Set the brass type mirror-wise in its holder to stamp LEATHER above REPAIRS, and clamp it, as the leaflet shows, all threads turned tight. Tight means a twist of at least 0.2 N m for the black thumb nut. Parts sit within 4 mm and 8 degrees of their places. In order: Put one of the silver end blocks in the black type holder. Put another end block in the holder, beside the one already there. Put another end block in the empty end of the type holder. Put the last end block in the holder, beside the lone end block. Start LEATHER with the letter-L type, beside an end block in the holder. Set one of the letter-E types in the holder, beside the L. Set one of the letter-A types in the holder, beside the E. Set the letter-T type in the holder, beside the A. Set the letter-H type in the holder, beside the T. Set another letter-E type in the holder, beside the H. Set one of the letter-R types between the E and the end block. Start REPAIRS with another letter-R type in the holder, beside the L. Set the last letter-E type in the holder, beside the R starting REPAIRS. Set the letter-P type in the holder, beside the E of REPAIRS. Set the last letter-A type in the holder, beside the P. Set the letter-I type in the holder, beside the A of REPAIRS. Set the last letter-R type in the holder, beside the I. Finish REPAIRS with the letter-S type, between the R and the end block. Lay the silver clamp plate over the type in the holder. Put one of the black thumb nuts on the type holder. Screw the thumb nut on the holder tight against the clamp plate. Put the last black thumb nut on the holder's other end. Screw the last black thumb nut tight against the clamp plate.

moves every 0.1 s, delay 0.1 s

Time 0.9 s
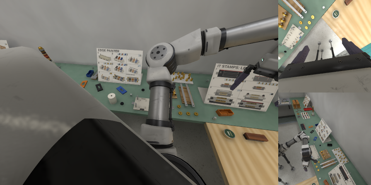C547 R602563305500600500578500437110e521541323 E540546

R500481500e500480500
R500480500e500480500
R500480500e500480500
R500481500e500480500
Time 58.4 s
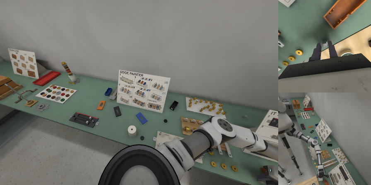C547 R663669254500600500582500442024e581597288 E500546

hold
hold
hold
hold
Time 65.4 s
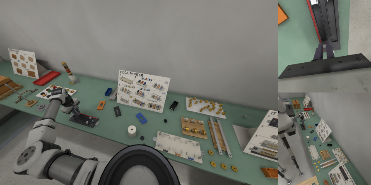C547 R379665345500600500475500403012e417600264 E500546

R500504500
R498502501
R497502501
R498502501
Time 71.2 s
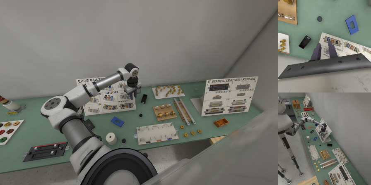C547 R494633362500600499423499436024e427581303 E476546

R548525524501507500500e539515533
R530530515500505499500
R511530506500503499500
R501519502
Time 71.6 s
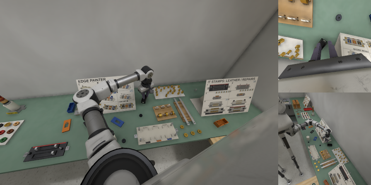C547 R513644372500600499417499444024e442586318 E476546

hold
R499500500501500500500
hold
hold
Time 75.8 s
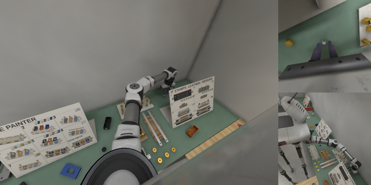C547 R560658397500600500403500475024e496591335 E476546

R501513509500524500500
R501518508500523500500
R501517505500514500500
R500513502
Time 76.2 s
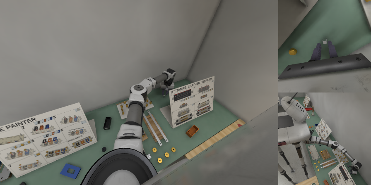C547 R560664401500600499400500508024e501593334 E476546

R500511500
R500511500
R500508500
R500504500500500500476
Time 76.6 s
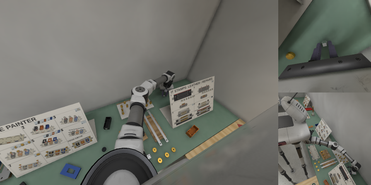C547 R561669401500600499400500509024e503596334 E476546

hold
hold
R500500500
hold
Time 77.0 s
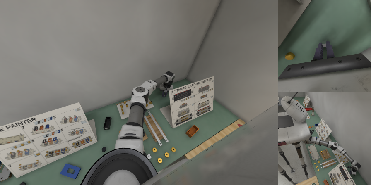C547 R561670401500600499400500509012e503596334 E476546

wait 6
R500500499
hold
hold
hold
R498482498500499500500
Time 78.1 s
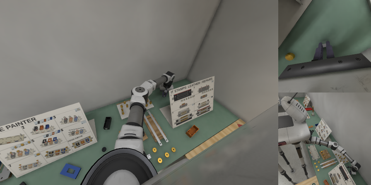C547 R561670401500600499400500509012e503596334 E476546

R493464494500498500500
R480459482500495500500
R467466468500492500500
R457476459499489500500e429494491
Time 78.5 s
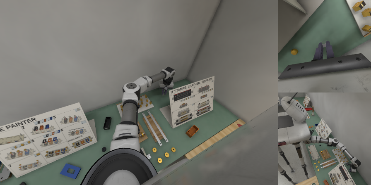C547 R555656395500600501400500503012e492590335 E476546

R453484455499487500500
R452492454499485500500
R451497453499485500500
R450499453498485500500
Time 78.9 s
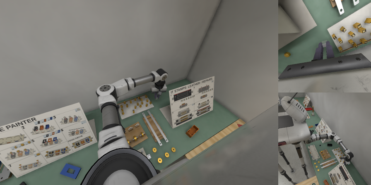C547 R535650376500600501401500483012e462588328 E476546

R451498453498486500500
R452496454499487500500
R454494456499489500500e453502460
R462493463499492500500
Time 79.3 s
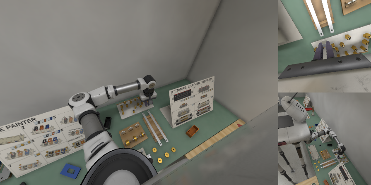C547 R514648355500600501407501464012e437588313 E476546

R472495472499494500500
R484497485
R494499495
hold
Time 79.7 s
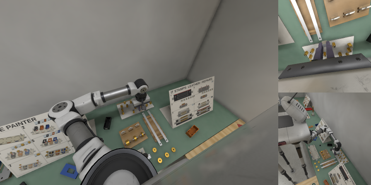C547 R504646345501600500410501457012e425588301 E476546

hold
B499502504
B498507515
R500500500 B496514532
B493521547
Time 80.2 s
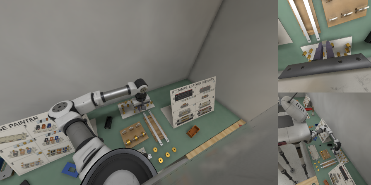C547 R504647345500600500410500457012e425588300 E476546

B492525557
B491527561
B491526559
B493522551
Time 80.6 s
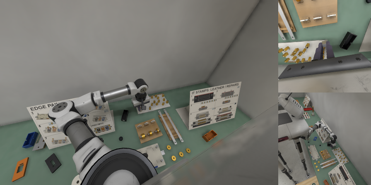C547 R504647345501600500410501457012e425588301 E476546

B495516538
B497508521
hold
hold
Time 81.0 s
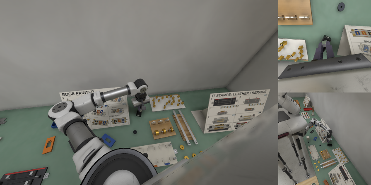C546 R504646345501600500410501457012e426588301 E476546

hold
hold
hold
R497483498500498500500
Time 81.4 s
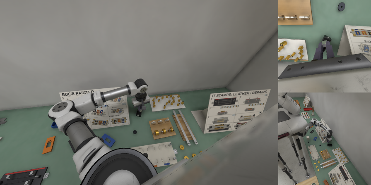C547 R504647345500600500410500457012e425588301 E476546

R490468494500497500500
R473467484500495500500
R457474475500493500500
R449480471500492500500
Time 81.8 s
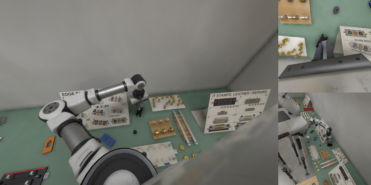C547 R498636341500600500412501453012e421583295 E476546

R446485469499492500500e471497438
R445488468499491500500e476502433
R445489468499490500500e481502430
R445491468499489500500e488499430
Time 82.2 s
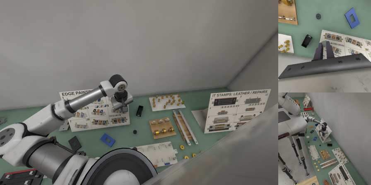C547 R476628328501600501418501442012e408581268 E476546

R445493468500489501500e494490427
R444495468500488501500e501482427
R444497468499488500500e507489433
R445498468499488500500e511501439
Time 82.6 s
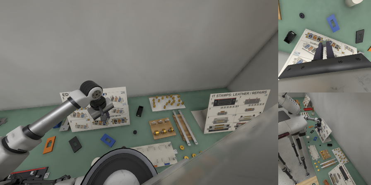C547 R452626313501600501430501429012e406578236 E476546

R445499468500487500500e514505444
R444500468500487501500e516506450
R444500468500487501500
R445501468499487500500
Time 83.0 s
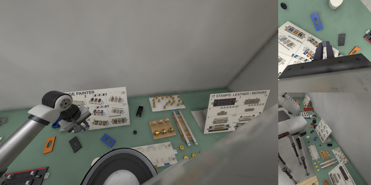C547 R427626299501600501444501417012e412580211 E476546

R444500469499487500500
R444500469500487501500
R445500468500487501500
R445502468500487501500e509503487
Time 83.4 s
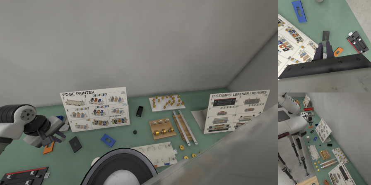C547 R403626284501600501462501408012e419581197 E476546

R444504469500488501500
R445507469500488501500
R445510469499488501500
R446514470499489500500
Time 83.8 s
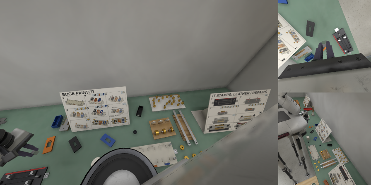C547 R380626270501600501480501402012e423581192 E476546

R446516470500489500500
R447519471500489501500
R447522471500490501500
R449526472500491501500
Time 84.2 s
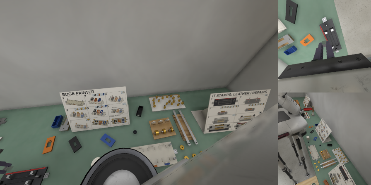C547 R356633256501600501497501400012e421582194 E476546

R452531474499492501500
R462539480499493501500
R473546487499493501500
R486543494500495502500
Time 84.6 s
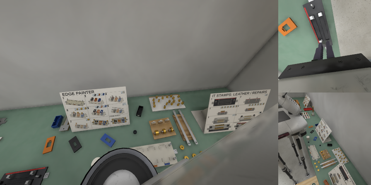C547 R337647244501600501510501401012e416587203 E476546

R495534500500497501500
R499519502
hold
hold
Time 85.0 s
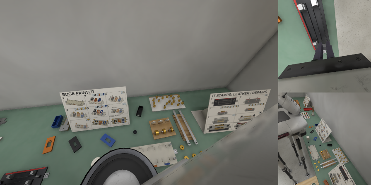C547 R333661241501600501516501401012e415594206 E476546

hold
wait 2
R501500501
R502500502
hold
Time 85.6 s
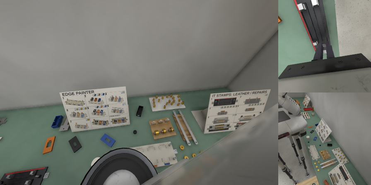C547 R333661242500600501515501401012e415594206 E476546

hold
hold
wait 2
R500506500
R500511499499500501500
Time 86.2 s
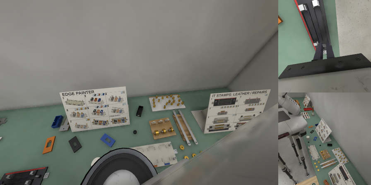C547 R333661242500600501515501401012e415594206 E476546

R500512499
R500511499
R500509500
R500506500
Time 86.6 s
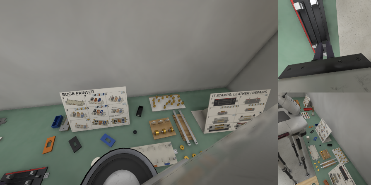C547 R333666242500600500515500401012e416596207 E476546

R500505500
R500504500
R498503500
R497502500
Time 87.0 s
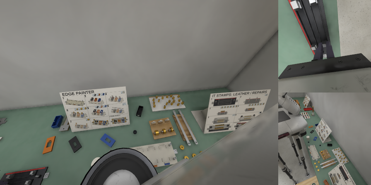C547 R333668242500600500515500401012e415597207 E476546

R498503500
R499504500
hold
hold
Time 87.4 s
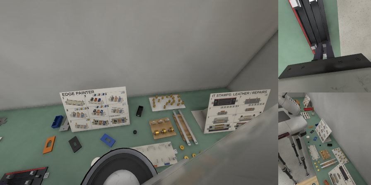C547 R332668242500600500515500401012e415597208 E476546

R499504499500500500510
R499504499500500500509
hold
hold
hold
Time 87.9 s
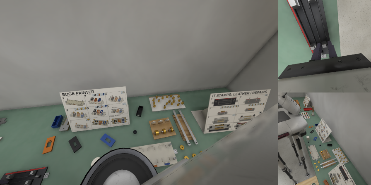C547 R332669242500600500515500401022e415597208 E476546

hold
R500500500
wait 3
E509501
E532504
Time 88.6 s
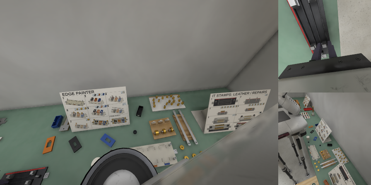C547 R332669242500600500515500401021e415598208 E476546

E562507
E582510
E583510
E561508
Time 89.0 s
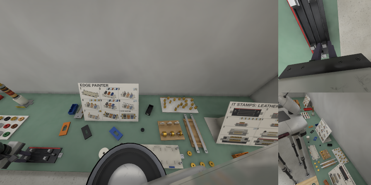C548 R339669277500600500495500400021e413597227 E488547

hold
hold
hold
hold
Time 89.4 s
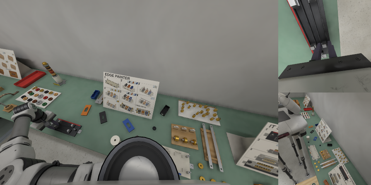C549 R352668311500600500474500403021e414597246 E500549

hold
hold
R500481500500501500540e499495497
R503461501500502500540
R516452502501504500540
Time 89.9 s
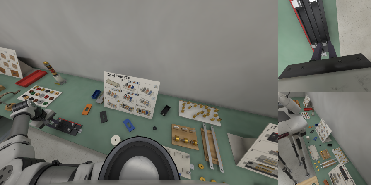C550 R353662311500600500472500404021e414596246 E500549

R533453503500506500540
R547460504500507500540
R556468506500507499540
R561474507500508499540
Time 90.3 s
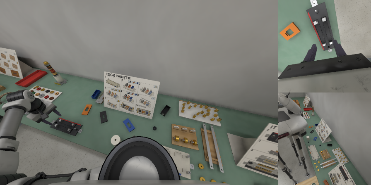C550 R369644313499600501464500407062e414587236 E500549

R563478507500509499531
R564481506500510499500
R565483506499510499500
R566485507499510499500e500499500
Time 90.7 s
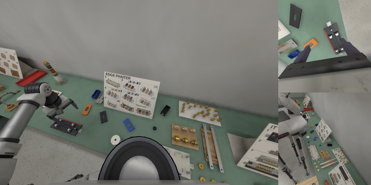C550 R396634316499600501451500413100e415584229 E500549

R566487508500511499500e499500504
R566490508500512499500
R567492507500512499500
R567493507500512499500
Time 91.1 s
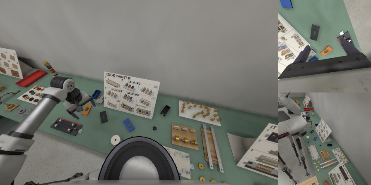C550 R424629320499600500437500422100e414582230 E500549

R567495508500512499500
R567497508500512499500
R568499507499512499500e498499541
R568500507499513499500e500500548
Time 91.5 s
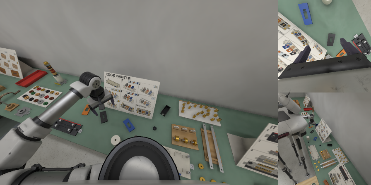C550 R453627323499600501424500434100e413580241 E500549

R567501507500513499500e504499553
R567500507500513499500e509497558
R567500507500513499500e514497563
R567500507500513499500
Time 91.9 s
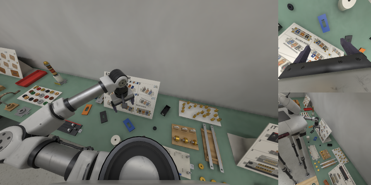C550 R483627327499600500413499451100e414578265 E500549

R566500507500513499500
R566501507500513499500
R566500507500512499500
R566500507500512499500
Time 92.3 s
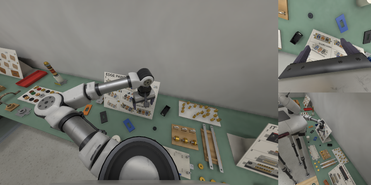C550 R512628330500600500405500469100e426577294 E500549

R566500506500512499500e551499554
R566501506500512500500e557501550
R566502507500512500500
R566503507501511499500
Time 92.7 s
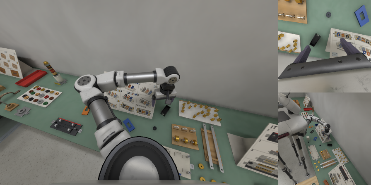C550 R541627334499600500401499486100e449575319 E500549

R566503507501511499500
R566504508500511499500
R566505508500510499500
R565506507501509499500e564505513
